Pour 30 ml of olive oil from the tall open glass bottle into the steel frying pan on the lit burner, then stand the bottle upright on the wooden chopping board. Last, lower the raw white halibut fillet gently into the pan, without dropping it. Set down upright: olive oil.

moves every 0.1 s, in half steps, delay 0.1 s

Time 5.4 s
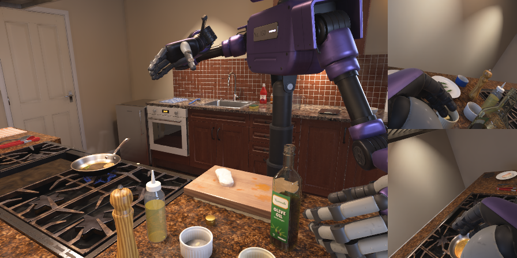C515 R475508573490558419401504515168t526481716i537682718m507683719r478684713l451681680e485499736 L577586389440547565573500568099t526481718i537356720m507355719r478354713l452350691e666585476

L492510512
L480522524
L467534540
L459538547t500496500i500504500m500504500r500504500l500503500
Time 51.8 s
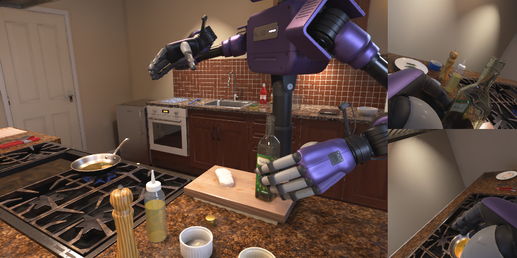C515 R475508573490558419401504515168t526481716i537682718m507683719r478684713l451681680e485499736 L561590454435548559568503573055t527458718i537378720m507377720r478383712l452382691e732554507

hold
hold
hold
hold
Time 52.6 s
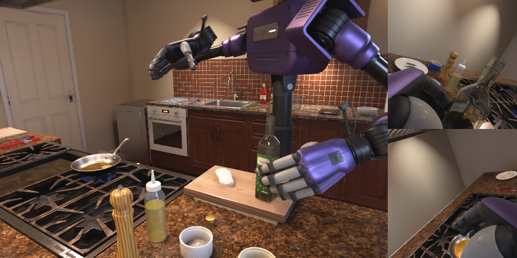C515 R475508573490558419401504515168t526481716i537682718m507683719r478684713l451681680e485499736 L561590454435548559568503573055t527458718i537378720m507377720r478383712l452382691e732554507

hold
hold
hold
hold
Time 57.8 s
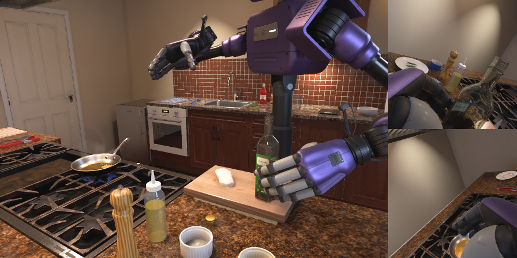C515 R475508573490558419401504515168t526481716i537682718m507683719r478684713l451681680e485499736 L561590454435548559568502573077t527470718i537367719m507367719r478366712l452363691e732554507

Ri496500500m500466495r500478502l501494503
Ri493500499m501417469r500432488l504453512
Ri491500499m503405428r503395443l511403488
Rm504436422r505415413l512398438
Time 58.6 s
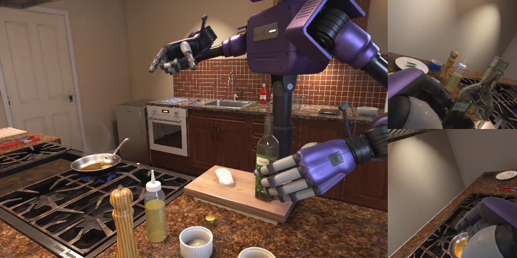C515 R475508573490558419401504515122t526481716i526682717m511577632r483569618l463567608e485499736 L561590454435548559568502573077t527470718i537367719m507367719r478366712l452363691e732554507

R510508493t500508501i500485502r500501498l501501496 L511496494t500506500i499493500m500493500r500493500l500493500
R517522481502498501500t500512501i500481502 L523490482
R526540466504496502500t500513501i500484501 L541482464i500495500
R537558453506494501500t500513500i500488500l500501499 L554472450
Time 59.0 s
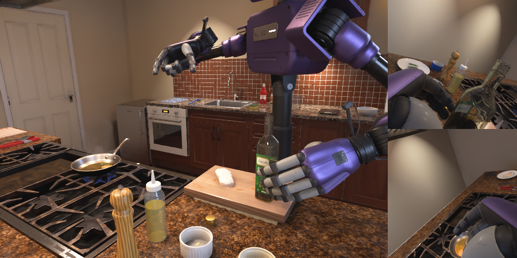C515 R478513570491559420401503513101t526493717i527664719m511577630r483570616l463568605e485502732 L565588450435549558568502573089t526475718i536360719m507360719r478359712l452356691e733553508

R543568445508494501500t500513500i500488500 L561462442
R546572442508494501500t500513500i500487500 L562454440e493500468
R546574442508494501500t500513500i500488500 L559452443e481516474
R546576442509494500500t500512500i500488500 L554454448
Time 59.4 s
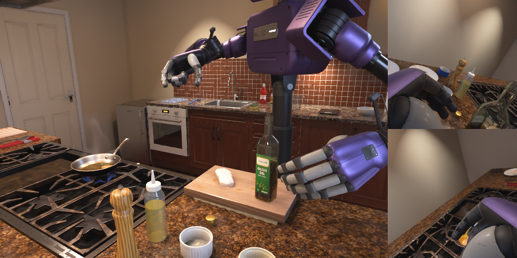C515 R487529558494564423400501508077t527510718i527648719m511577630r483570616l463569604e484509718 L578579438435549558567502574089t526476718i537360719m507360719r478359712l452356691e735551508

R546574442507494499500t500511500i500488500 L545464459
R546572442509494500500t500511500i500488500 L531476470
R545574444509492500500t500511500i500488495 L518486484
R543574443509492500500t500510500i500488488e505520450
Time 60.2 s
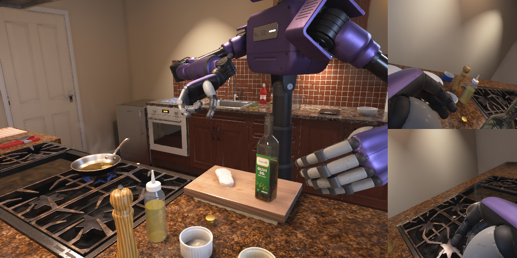C515 R506563532501572431400499498036t527538710i527624707m511577630r483570616l463569604e485514687 L585573431435549559568502573089t526476718i537360719m507360719r478359712l452356691e736549505

R543572443510492498500t499494507i499500500m500499500r499500500l501500500e502480433
R541572444512492499500t500499501i500501500e508490433
R543572445511492500500t500507492i499500500m500500501r500500501e513496433
R545572444509492500500t501519489i502489497m500501496r500501496l500500497e518506436
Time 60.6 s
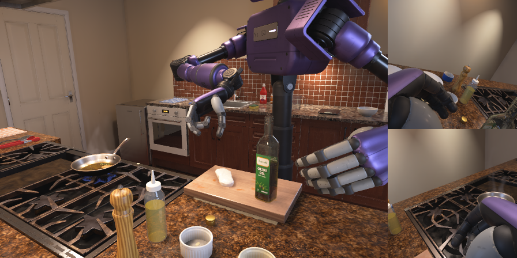C515 R516580520504577436400499492035t527538711i527623707m511576630r482570616l463568604e487512670 L585573431435549559568502573089t526476718i537360719m507360719r478359712l452356691e736549505

R543570445509494500500t499500495i500501500m500501500r501500500l501500500e521512439
R538564449509494500500r500500501l500500501
R533552460507494499500m500500503
R523534473504496500500t500498499
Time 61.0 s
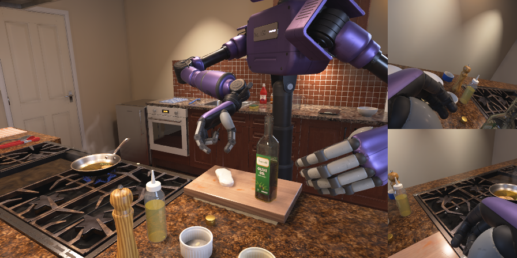C515 R524595509508580441401500487035t526539706i527624707m511576630r483570616l463568605e493516656 L585573431435549559568502573089t526476718i537360719m507360719r478359712l452356691e736549505

R515518487
R506506496
R502498501500500500500
hold
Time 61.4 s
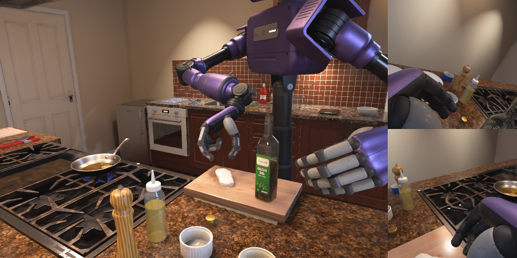C515 R526597507508581441401500487035t527539705i527624707m511576630r483571616l462568605e495517654 L585573431435548559568502573089t526476718i537360719m507360719r478359712l452356691e736550505

hold
hold
hold
R504498500
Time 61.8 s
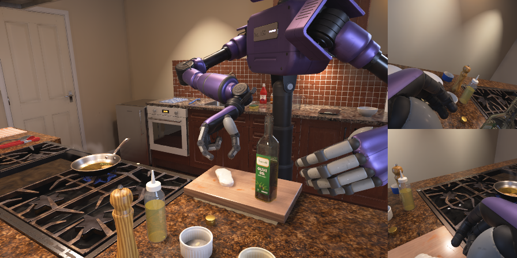C515 R526597507508581442401500487035t527539705i527624707m511576630r483571616l462568605e495517654 L585573431435548559568502573089t526476718i537360719m507360719r478359712l452356691e736550505

hold
hold
R504498502
hold
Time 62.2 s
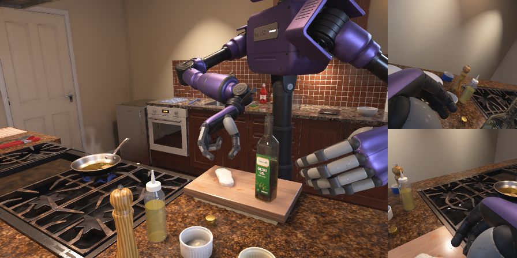C515 R526597507508581442401500487035t527539705i527624707m511576630r483571616l462568605e495517654 L585573431435548559568502573089t526476718i537360719m507360719r478359712l452356691e736550505

R503500499t499499503i499502504
R505506485502502501500e510516493
R508514468504504502500t500500502e521528477
R513524453506508501500t500500501e534534458
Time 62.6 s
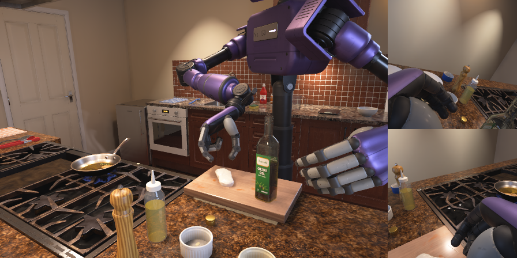C515 R527599504507582443401500488037t526538708i526627711m511576630r483571616l462568605e497520651 L585573431435549559568502573089t526476718i537360719m507360719r478359712l452356691e736550505

R513532447506510501500e545540450
R514534456504508502500
R508534473501506503500t500499500
R504532491e511510490
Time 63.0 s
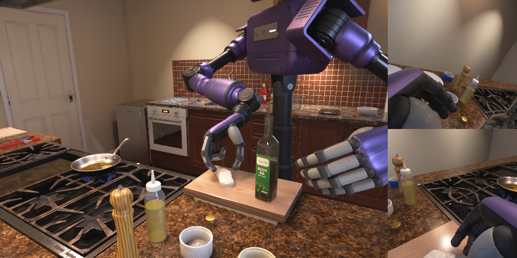C515 R528607495504584446400500493037t526538709i526627711m511576630r483571616l462568605e506526640 L585573431435549559568502573089t526476718i537360719m507360719r478359712l452356691e736549505

R503534499e502502496
R502530501e497498501
R502524501t501502497i502495492e499500502
R502514501t502508492i503488487e499498502
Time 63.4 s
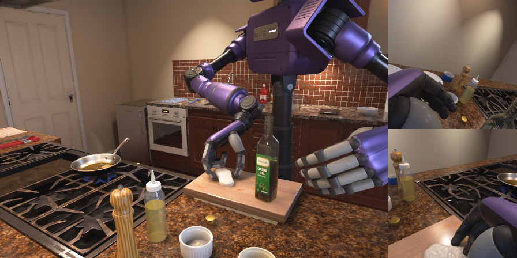C515 R529613494504583445400500493036t527539708i527625709m511576630r483571616l462568605e507526639 L585573431435549559568502573089t526476718i537360719m507360719r478359712l452356691e736549505

R501516498t502512488i503489489
R500512496i502490495
R502508496t499504498i500496499
Rt498501504i501492497m500500498r500500498l501500498
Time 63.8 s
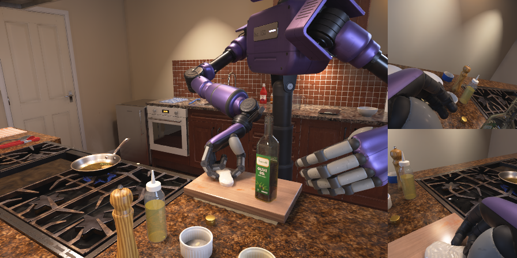C515 R528615493503584445400500493024t530545698i529615699m511576629r483571616l462568605e508526638 L585573431435548559568502573089t526476718i537360719m507360719r478359712l452356691e736549505

R504504500t499511500i502485494m500500494r500500495l501501495
Rt500519496i503480492r500500495
Rt500518493i503482494m500500494r500500495l501501496
Rt501521489i503480494m500500495r500501495l501501496
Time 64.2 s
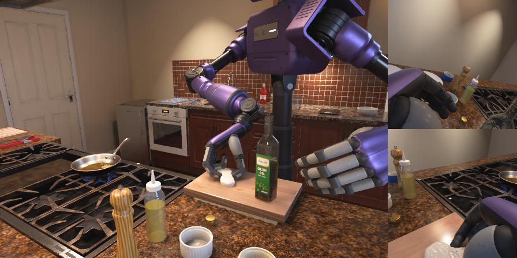C515 R529615493504584445400500493014t530550699i531605695m511576622r483570610l463570600e508526638 L585573431435548559568502573089t526476718i537360719m507360719r478359712l452356691e736549505

Ri503482495m500500495r500501495l501501496
Rt501517493m500500495r500501495l501501496
Rt501516495i503484494m500500495r500501495l500501496
Rt501517495i503484493m500500495r499501495l500501496
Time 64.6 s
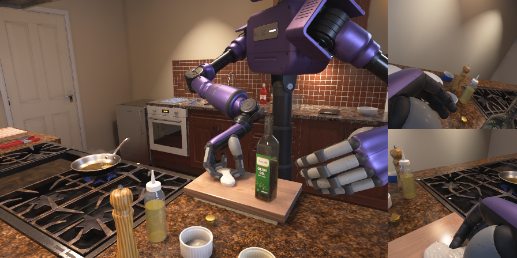C515 R529616493503584445400500494009t530553695i531602696m511576615r483571604l463571594e508526638 L585573431435548559568502573089t526476718i537360719m507360719r478359712l452356691e736549505

Ri503483493m500501495r499501495l500501496
R502496501t502518494m500502497r499502496l500501496
R502480501i503483493m500502498l500501497e491498509
R502460501t501516495i502484494m500502498r500503498e489500515
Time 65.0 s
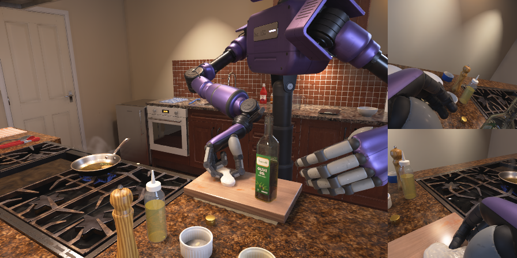C515 R528614493503584445400500494008t529555696i532601697m511578611r482573599l462573589e508526638 L585573431435548559568502573089t526476718i537360719m507360719r478359712l452356691e736550505

R495440502t501514496i501486495l500501499e487502523
R486426507t502515495i502485494e484504530
R472414509t502517494i503483493r499501499e483508538
R458414514500500500500t502516494i503484493e480508544
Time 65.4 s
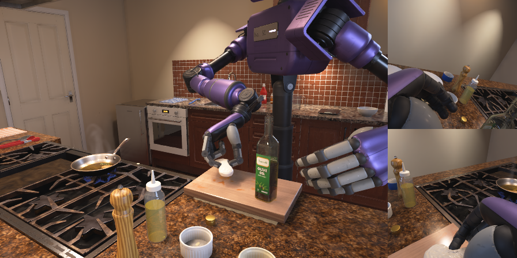C515 R525599495503584446400500494009t529555696i531601698m511579609r483575598l461574588e505527643 L585573431435548559568502573089t526476718i537360719m507360719r478359712l452356691e736550505

R435432521502500501500t501515495i502486494e479512552
R416458526501500503500t501513496i502487495e472504557
R405482531501500503500t501512496i502488495e466490559
R400492532501502503500t501511496i502489495e465482557
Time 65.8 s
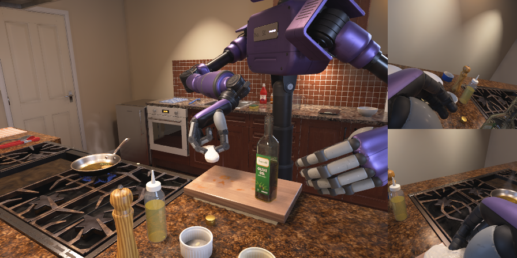C515 R508590500503586449400499493009t529554697i531601699m511579609r482575597l461574588e500526652 L585573431435548559568502573089t526476718i537360719m507360719r478359712l452356691e736550505

R401496534503502503500t501510497e469480554
R403496535503502503500t501509497i502490496e471480549
R401492534503502503500t501509497i502491496e475480546
R403496535504502502500t501509497e472464538
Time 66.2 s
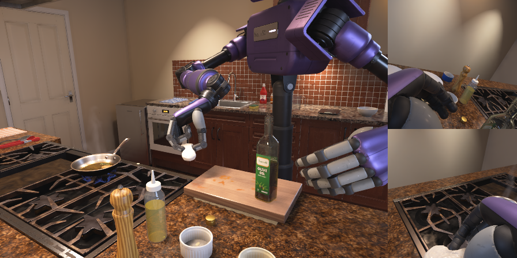C515 R486590506501587451400498494011t529553697i531601700m511579609r482575597l461574588e493521662 L585573431435548559568502573089t526476718i537360719m507360719r478359712l452356691e736550505

R404494533503502503500t501509497i501492496e472456533
R403496535505502504500e480470530
R405494536505502504500
R403494535505504504500t501510497i502490496m500500501
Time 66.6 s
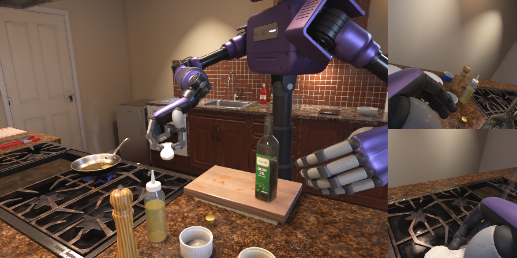C515 R464590513500589454400497494012t529553697i530602700m511579609r482575597l461574588e488514670 L585573431435548559568502573089t526476718i537360719m507360719r478359712l452356691e736549505

R401494534505504504500t501511497
R404496533505502504500i502489495
R404494533503502503500
R403492535503504503500
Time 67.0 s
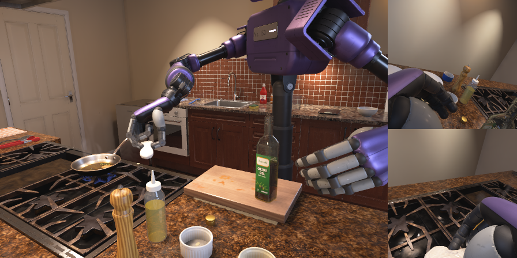C515 R442590520498591458400496495012t528553697i531602700m511579610r482575597l461574588e485508674 L585573431435549559568502573089t526476718i537360719m507360719r478359712l452356691e736549505

R403494535505504504500
R406494534
R404494533504502506500
R403494535504504506500
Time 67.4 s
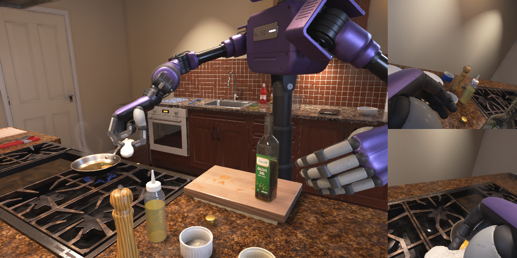C515 R420590526498592462400495495011t528553697i530602700m511579610r482575597l461574588e484504676 L585573431435549559568502573089t526476718i537360719m507360719r478359712l452356691e736549505

R402494537504504506500i502489495
R405494536504504506500
R405494536504504506500
R406500534503504508500e512514459
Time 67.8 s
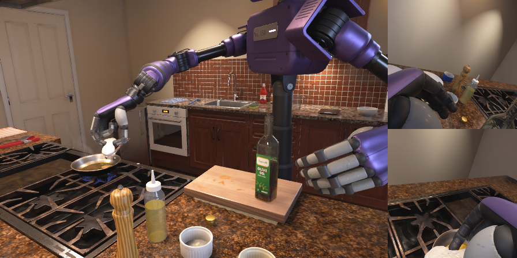C515 R399590534497594465400495495011t528553697i531602700m511579610r482575597l461574588e483500674 L585573431435549559568502573089t526476718i537360719m507360719r478359712l452356691e736549505

R413518533
R425542530501504507500
R445568524
R467582516499506508500
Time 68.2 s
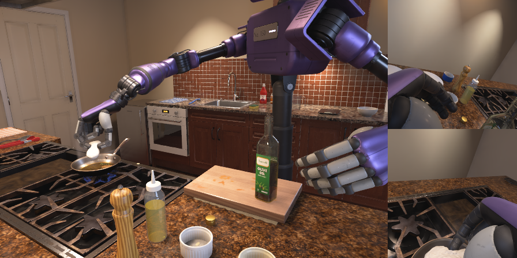C515 R381599539498595468400495494011t528553697i531602700m511579610r482575597l461574588e486504667 L585573431435549559568502573089t526476718i537360719m507360719r478359712l452356691e736549505

R483576512
R494558508
R500540504
R505532502
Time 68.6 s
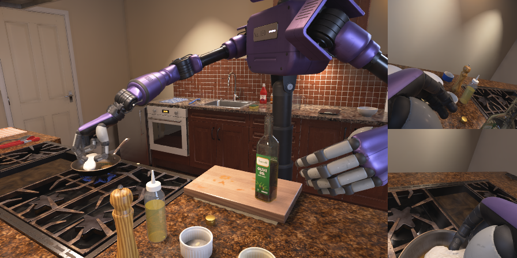C515 R377613541496594467400494495011t528553697i531602700m511579610r482575597l461574588e490512662 L585573431435549559568502573089t526476718i537360719m507360719r478359712l452356691e736550505

R508524501
R510520502
R510510502
hold
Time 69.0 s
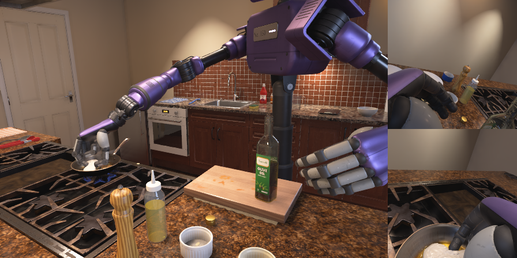C515 R377618541494594467400492497011t528553697i531602699m511579610r482575597l461574588e492515660 L585573431435548559568502573089t526476718i537360719m507360719r478359712l452356691e736550505

hold
R510494502502500501500
hold
hold
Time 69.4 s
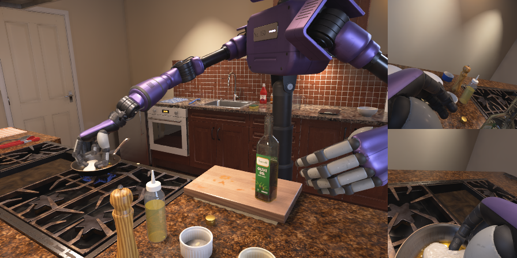C515 R377618540493594467400491497011t529553697i531602699m511579610r482575597l461574588e492514659 L585573431435548559568502573089t526476718i537360719m507360719r478359712l452356691e736550505

hold
hold
hold
hold
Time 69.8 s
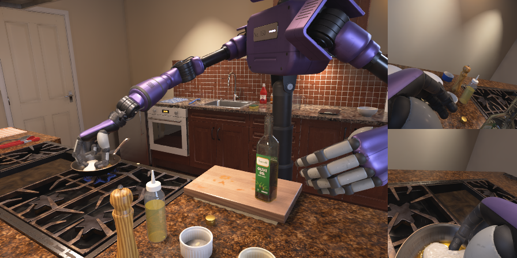C515 R377618540493594467400491497011t529553697i531602699m511579610r482575597l461574588e492514659 L585573431435548559568502573089t526476718i537360719m507360719r478359712l452356691e736550505

hold
hold
hold
hold
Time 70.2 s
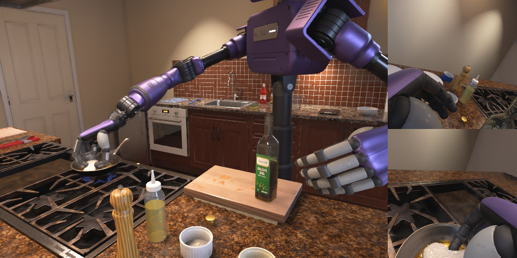C515 R377618540493594467400491497011t529553697i531601699m511579610r482575597l461574588e492514659 L585573431435548559568502573089t526476718i537360719m507360719r478359712l452356691e736550505

hold
hold
hold
hold
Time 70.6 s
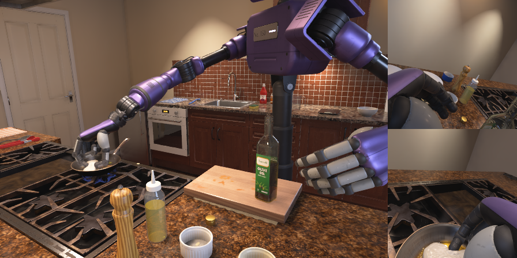C515 R377618540493594467400491497011t529553697i531601699m511579610r482575597l461574588e492514659 L585573431435548559568502573089t526476718i537360719m507360719r478359712l452356691e736550505

hold
hold
hold
hold
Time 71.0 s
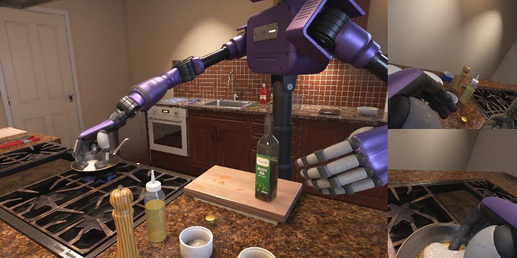C515 R377618540493594467400491497011t529553697i531601699m511579610r482575597l461574588e492514659 L585573431435548559568502573089t526476718i537360719m507360719r478359712l452356691e736550505

hold
hold
hold
hold
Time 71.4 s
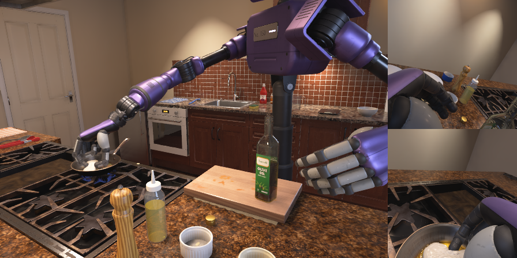C515 R377618540493594467400491497011t529553697i531601699m511579610r482575597l461574588e492514659 L585573431435548559568502573089t526476718i537360719m507360719r478359712l452356691e736550505

hold
hold
hold
hold
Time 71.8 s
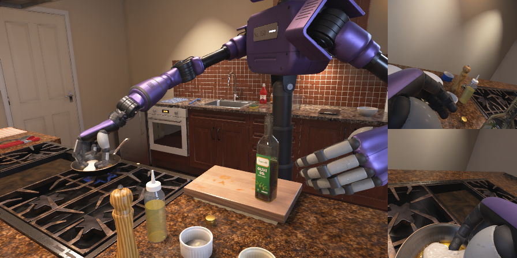C515 R377618540493594467400491497011t529553697i531601699m511579610r482575597l461574588e492514659 L585573431435548559568502573089t526476718i537360719m507360719r478359712l452356691e736550505

hold
hold
hold
hold
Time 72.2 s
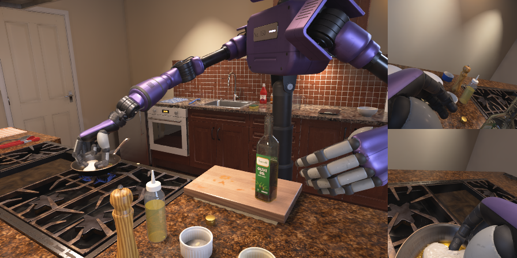C515 R377618540493594467400491497011t529553697i531601699m511579610r482575597l461574588e492514659 L585573431435548559568502573089t526476718i537360719m507360719r478359712l452356691e736550505

hold
hold
hold
R509496504i502490496r500501500l501499501
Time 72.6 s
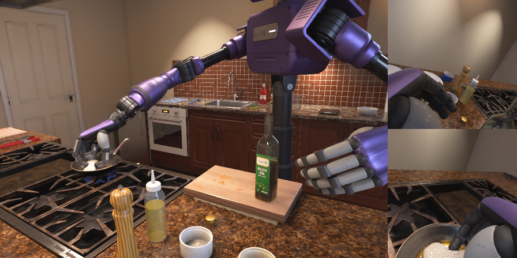C515 R377618540493594467400491497011t529553697i531601699m511579610r482575597l461574588e492514659 L585573431435548559568502573089t526476718i537360719m507360719r478359712l452356691e736550505

Rt501506497i501497497m500498505r500499503l501499502
R509494504t501498498i499509498m500499510r500498507l501498507
Rt500493499i498516499m500497515r500496514l502496513
Rt500493499i498514498m500500511r500498509l501497508
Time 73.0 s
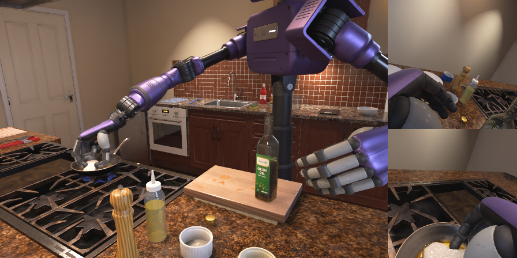C515 R377618540493594467400491497018t529550696i530611698m511577620r482572605l462571596e492514659 L585573431435548559568502573089t526476718i537360719m507360719r478359712l452356691e736550505

Ri499510499m500500505
Rt500498500i500502500m500500505r500500504l501500503
Rr500498505l501500503
Rt500501500r500500504l501500503
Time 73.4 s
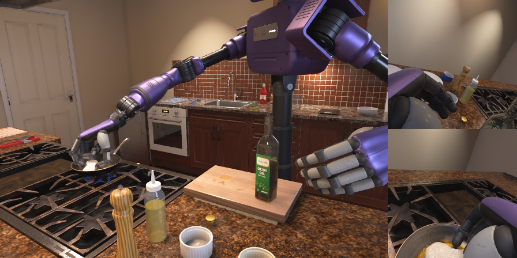C515 R377618540493594467400491497027t529545696i529619698m511576629r483571613l462569602e492514659 L585573431435548559568502573089t526476718i537360719m507360719r478359712l452356691e736550505

Rr500499502l501499502
R509492504r500500501
hold
hold
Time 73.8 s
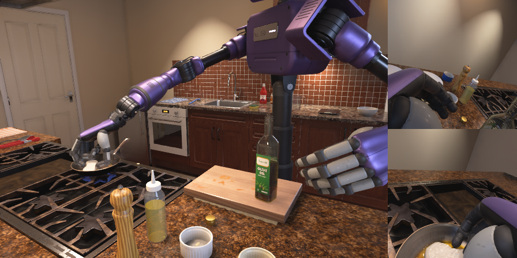C515 R377618540493594467400491497026t529545695i529619698m511576629r483570615l463568604e492514660 L585573431435548559568502573089t526476718i537360719m507360719r478359712l452356691e736550505

hold
R510490502t499498504i498503505
R508472501t498495505
R507452503t499496507i498505508
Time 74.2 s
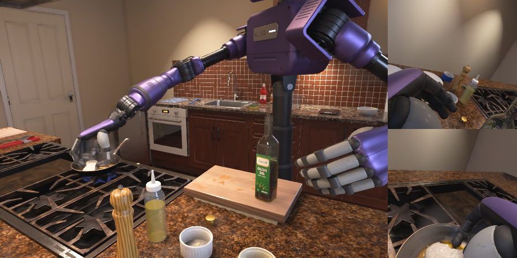C515 R377616540493594467400491497030t528543699i528622702m511576630r483570615l463568604e491513661 L585573431435548559568502573089t526476718i537360719m507360719r478359712l452356691e736550505

R508436506t498490515i499504514
R512430508t499492516
R517418510
R526410516t501503502i502489489
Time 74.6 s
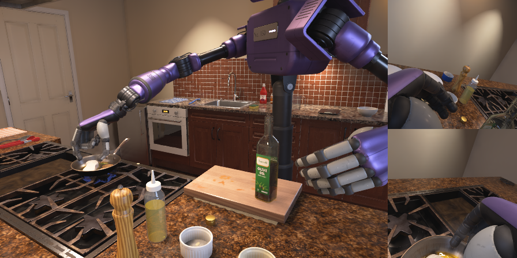C515 R378601541491594467401489498042t526533716i527626716m511576630r483570616l463568604e486506669 L585573431435548559568502573089t526476718i537360719m507360719r478359712l452356691e736550505

R537406525502498496500t502510490i501495485
R547412532t501505492i499507503e485470542
R554428536t502487504i498519514e490482542
R554446536t499481509i499516513e492482536
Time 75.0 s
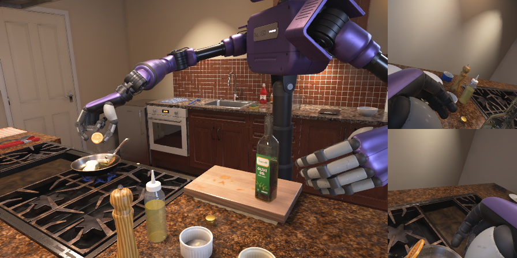C515 R387581548488593466401487499040t528537711i526631716m511576630r483570616l463568604e481497686 L585573431435548559568502573089t526476718i537360719m507360719r478359712l452356691e735550505

R542466528i500509504
R527480519t500496501
R514490508
Rt499500500
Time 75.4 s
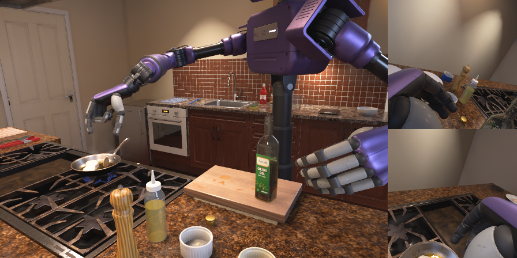C515 R393576552490594467401489498058t528524718i526640720m511576630r483570616l463568604e479494693 L585573431435548559568502573089t526476718i537360719m507360719r478359712l452356691e736550505

Rt498500500
hold
hold
hold
